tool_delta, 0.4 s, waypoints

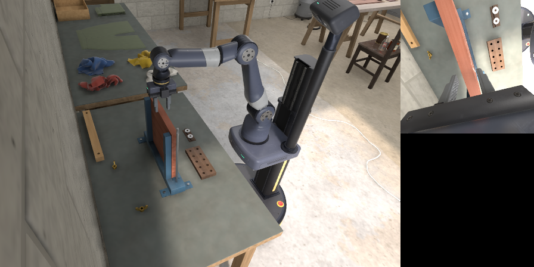R -113 692 928, 0 100 0, 91 0 42, 42. Base. Camera 1789, 5 67 75, 100 -7 0

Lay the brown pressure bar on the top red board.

R501500397500500500500 B500500500
